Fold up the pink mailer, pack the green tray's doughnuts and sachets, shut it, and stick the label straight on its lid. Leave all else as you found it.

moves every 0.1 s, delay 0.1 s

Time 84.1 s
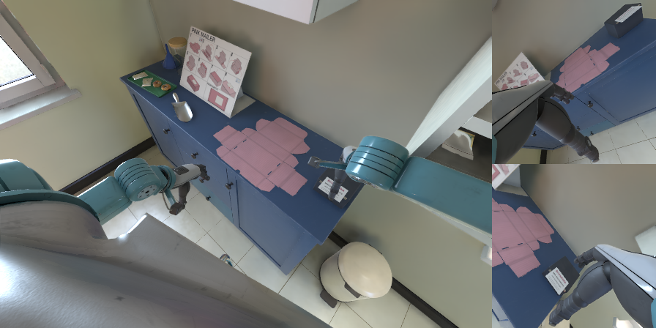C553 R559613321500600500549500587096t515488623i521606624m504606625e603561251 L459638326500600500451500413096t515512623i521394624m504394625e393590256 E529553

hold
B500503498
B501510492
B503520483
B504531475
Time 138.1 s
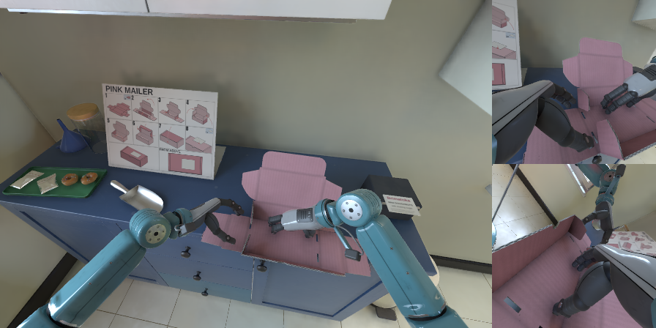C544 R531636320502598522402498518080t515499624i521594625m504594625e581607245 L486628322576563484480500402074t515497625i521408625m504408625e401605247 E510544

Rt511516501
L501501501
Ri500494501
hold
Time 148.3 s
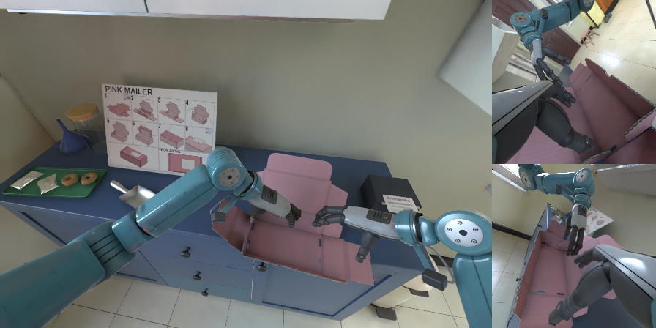C544 R556619304469595502436477573096t515487623i521606624m504606625e589609222 L519625321506598520402502521080t515501624i521405625m504405626e434598286 E510544

R516512498488525516500e485508479 L503531501
R516512497488525516500 L500524500
R515512498488525516500 L499519500
R515512498488525517500 L498513500
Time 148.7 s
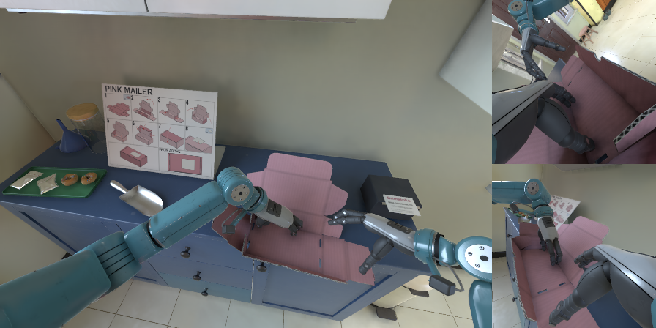C544 R563623303444583503478482596096t515488623i521606624m504606625e582612214 L521637322507598520402502521083t514503624i521405625m504405626e435600284 E510544

R515513498489525517500
R515513498489525516500 Lt501497501
R514512498489523515500e491501484 Lt502496501
R509507500493514510500e500499489 Li501500500
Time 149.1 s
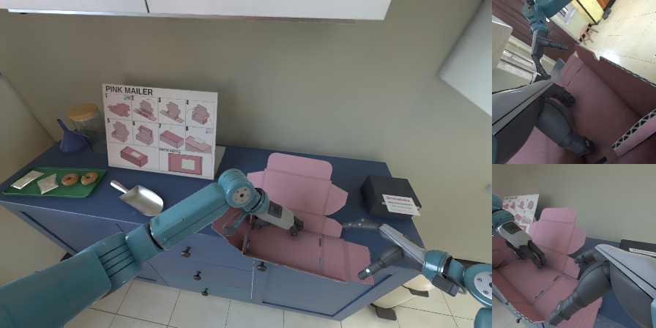C544 R568627303430570512513495599096t515488623i521606624m504606625e576614207 L521637322507598521402502521083t514503624i520406625m504405626e435600284 E510544

Lt502496501
R500501501 Lt502495501
hold
Lt502495501
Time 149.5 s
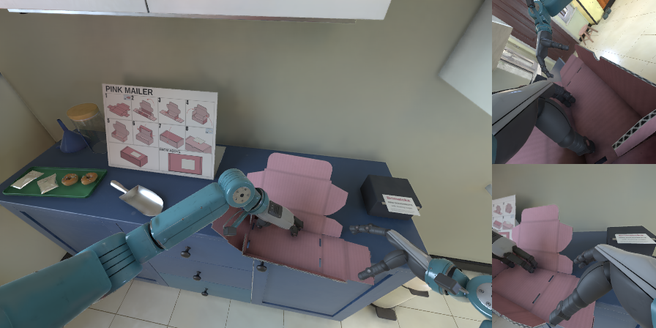C544 R569628302427566516521500598096t515488623i521606624m504606625e576613206 L521637322506598521402502520082t514503624i521405625m504405626e435600284 E510544

Lt503494502i501501501
R500501502
R500501503 Lt503494501
Lt501493501i500504501m500501500
L497513501t501482501i500512501m500506500
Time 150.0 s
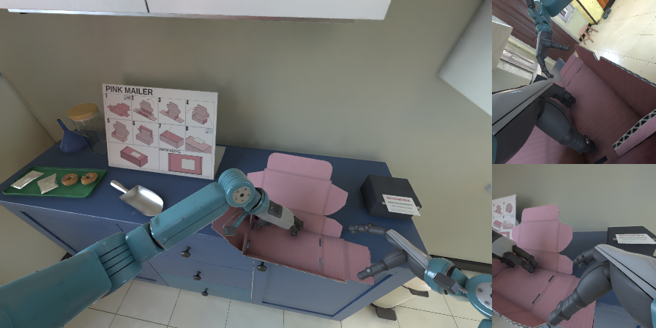C544 R569628303427566516521500598096t515488623i521606624m504606625e576613206 L521636322506598521402502520082t514502625i521405626m504406626e435600284 E510544

Lt502469499i500520500m500510499
Lt502464498i500523499m500510499
R501504509499502500500t500505501i500490501m500494500 Lt503471499i500517500m500505500
R503510523499504500500t500511501m500489500 Lt504487499i500506500m500499500
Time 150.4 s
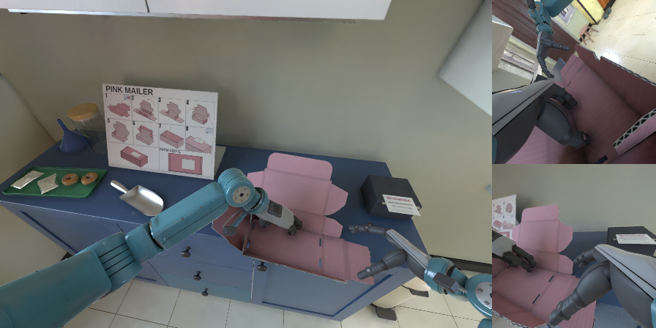C544 R569629305427566516523501597096t515491624i521600625m504602625e576614207 L521636323507598521402503521050t511482625i520418626m504416625e435600284 E510544

R501512529500504499500t500512501i500492501m500488500 Lt504501500i500498500m500495500
R493511523500503499500t500506500i500494500m500495500 Lt504507500i501496500m500494500
R486508514t500503500i500498500e499500504 Lt503511501i501493500m500495500
R481507508t500511501i500491501m500496500e501500498 Lt503513501i501492500m500496500
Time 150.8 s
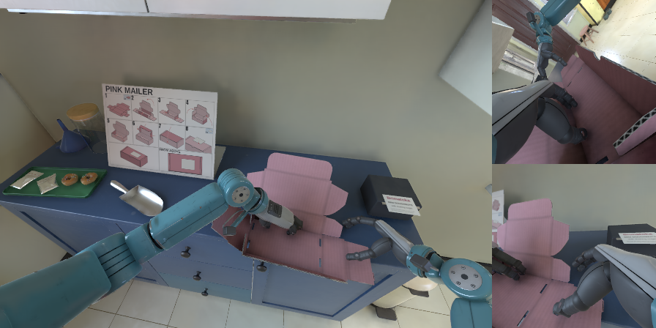C544 R567633313428567519526500597079t515500624i521593625m504595625e575614213 L521636322508597521402503521052t512481624i520418626m504410625e435600284 E510544

R483505501t500503500i500498500m500498500 Lt503514501i501491500
R487502494t500509500i500493500m500497500e496500489 Lt504515501i501494500m500498500
R491499490t500497499i500502499m500499500e503498485 Li500495500
R494498488i500503500e507497484 Lt504515501
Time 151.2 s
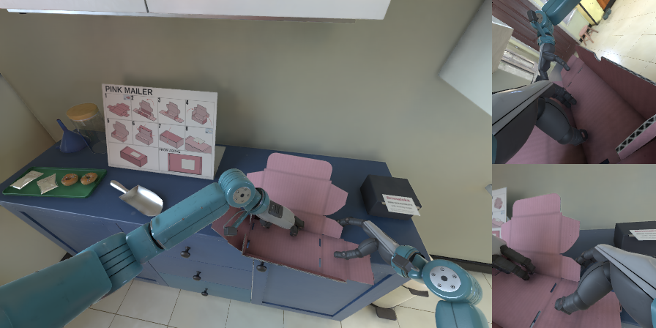C544 R560634311428567519526500596070t515506624i521590625m504591625e575614209 L522636322507597521402502521062t511486625i521409626m504407625e435600284 E510544

R495497489t500495500e505497486 Lt504514500m500499500
R494496491 Li500498500
R493496493
R491496495
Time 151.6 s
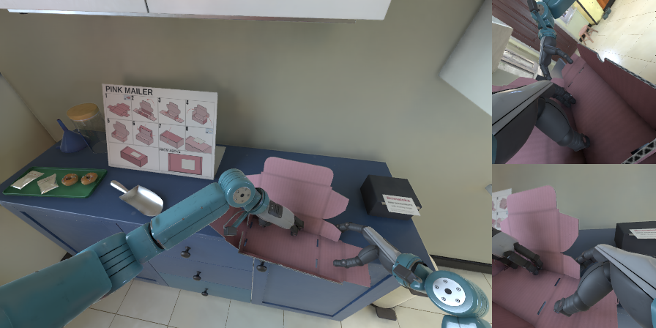C544 R558632307428567519526500596075t515502624i520593625m504591625e575613204 L521637322507597521402503521075t509497624i520407626m505407625e435600284 E510544

R489496496
R488496497i501498500
R486497499 Lt506501501
R485498502i501498500e495501500
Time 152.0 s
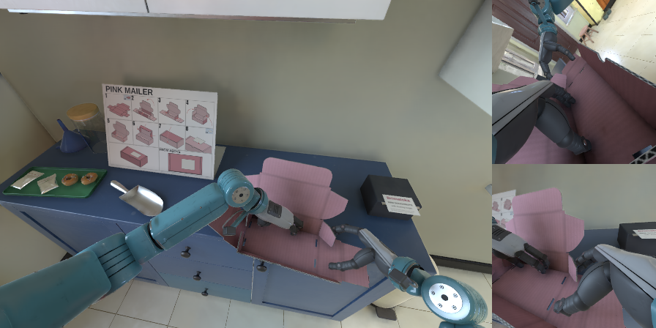C544 R553631305428567519527500596074t515502624i520592625m504591625e572614202 L521637323508597521402503521077t509499624i520407626m504407625e435600284 E510544

R484499504e502500501
R485501506i502499501e504500503
R486502507e499501505
R487503508 Lt506499500i501500500
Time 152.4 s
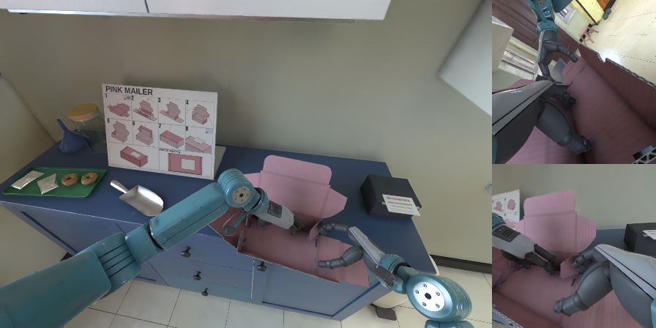C544 R547631307428567519526500596074t515502624i522590626m504591625e572614204 L521637323507597521402503521077t509499624i520407626m504407625e435600284 E510544

R489503507i501500500 Lt506498500i501501500
R491503506e500501504
R494502504i500501499e504500502 Lt506499501i501501500
hold
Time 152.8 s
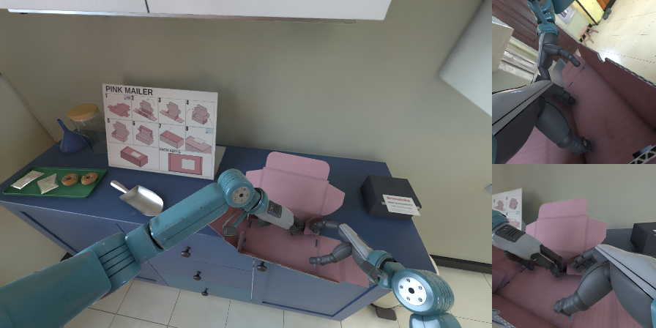C544 R543631309428567519526500596073t515502624i522590626m504590625e572614205 L521637323508597521402503521077t509499624i520407625m504407625e435600284 E510544

Ri499501500 Lt506500501i501500500
Ri499501500m500502500
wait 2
R514501496500503500500m501502501
R529501490500506500500
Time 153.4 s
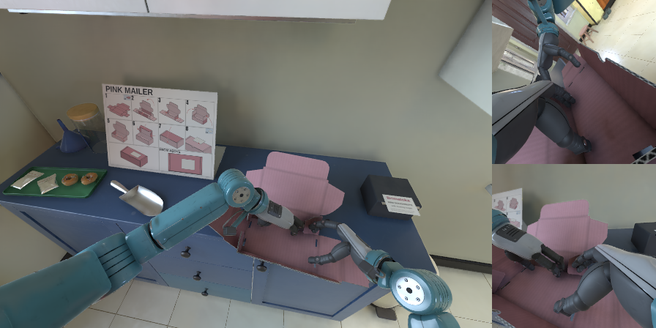C544 R545631308429567521528500596074t515502624i521591625m504591625e572614204 L521637322507597521402503521077t509499624i520407625m504407625e435600284 E510544

R539501485499507500500m500501500
R540501482499507500500m500499500
R535502477500507500500
R526504473500507500500m500499500
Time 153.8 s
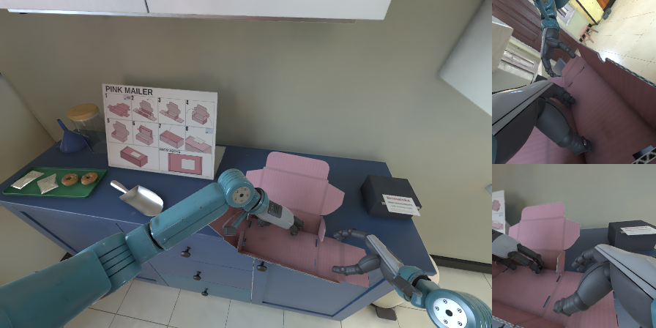C544 R561632300431567528538501593074t515502624i521591625m504592626e578610193 L521637322507597521402503521077t509499624i520407625m504407625e435600284 E510544

R510505474
R495506479
R486505489
R482504498500500500500
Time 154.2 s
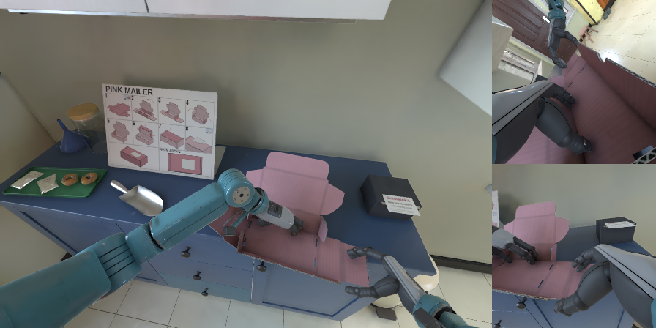C544 R561633291432567530541501591074t515502624i521591625m504591626e575607183 L521637323507597521402503521077t509499624i520407625m504407625e435600284 E510544

R482503504
R485502508
R491500513
R497500517e494508517
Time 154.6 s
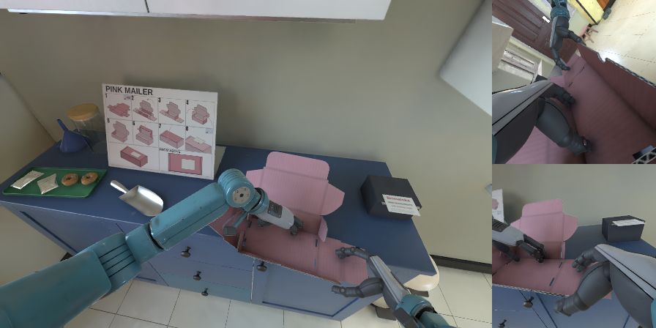C544 R555634295432567530541500591074t515502624i521591625m504591626e570609186 L521637323507597521402503521077t509499624i520407625m504407625e435600284 E510544

R500499517
R501498515
R499498513
R497497512e505503511
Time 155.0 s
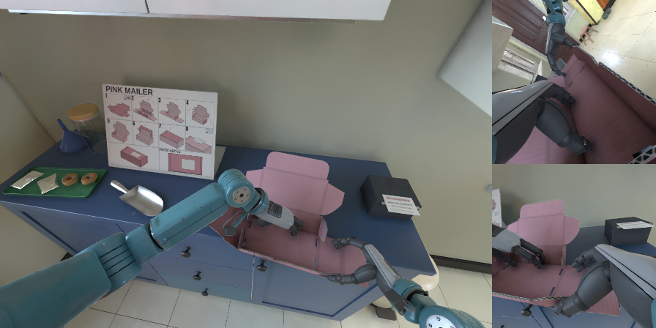C544 R555633300432567530541501591076t514501624i521591625m504591626e570612192 L521637323507597521402503521077t509499624i520407625m504407625e435600284 E510544

R494497512t501502500e507502509
R493498510t502502500e504502508
R491498509t503502500e498503507
R490499508e495503507
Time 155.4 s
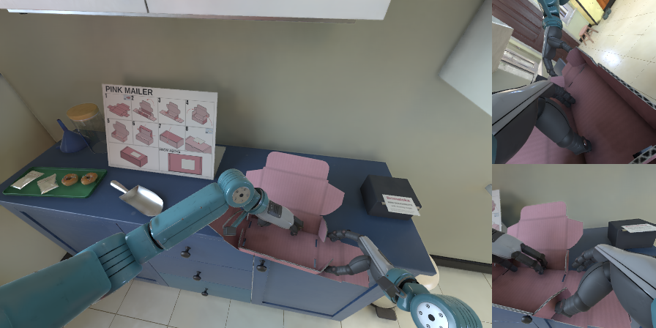C544 R553632304432567530541501591073t513503624i521591625m504591626e571612196 L521637323507597521402503521077t509499624i520407625m504407625e435600284 E510544

R489499508e495503506
R488500506e497502505
R487501505t504501501e497501503
R487502504e497501502
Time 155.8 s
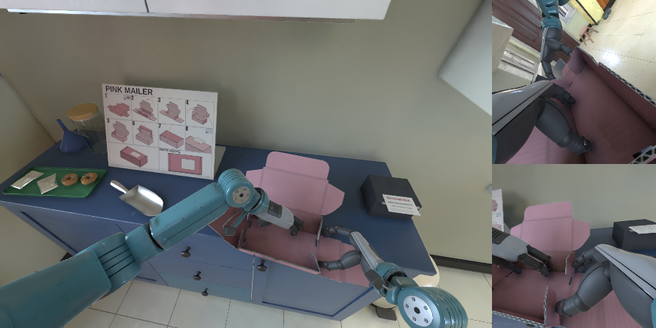C544 R547632307432567530541500591073t515504624i521592625m504591626e570613198 L521637322507597521402503521077t509499624i520407625m504407625e435600284 E510544

R486502503e497501501
R486502502t502499500e498501501
R486502502e498501501
R487502502t501498500e498500501
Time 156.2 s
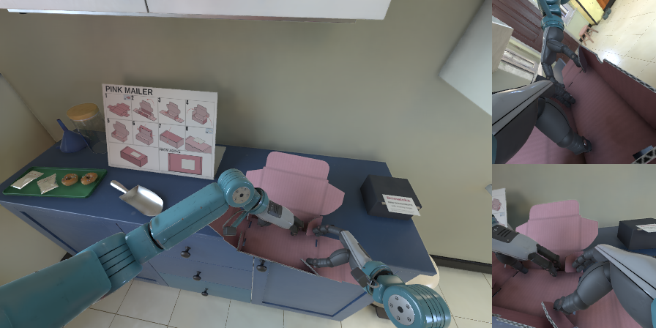C544 R542632307432567530541500591072t517504625i521591625m504591626e570613199 L521637322507597521402503521077t509499624i520407625m504407625e435600284 E510544

R492502501t500498500e499500500
Rt499498500
hold
Rt498498499
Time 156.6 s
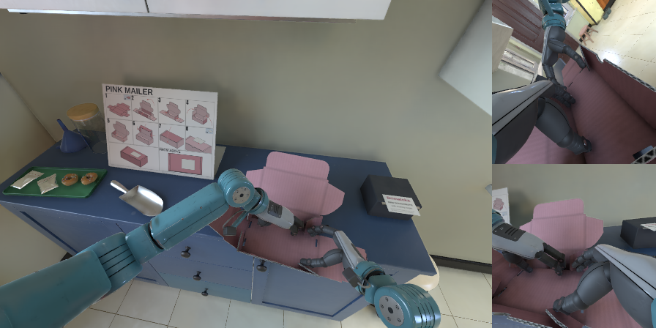C544 R540632307432567530541500591074t517503625i521591625m504591626e569614199 L521637322507597521402503521077t509499624i520407625m504407625e435600284 E510544

hold
hold
Rt498498500
hold
hold
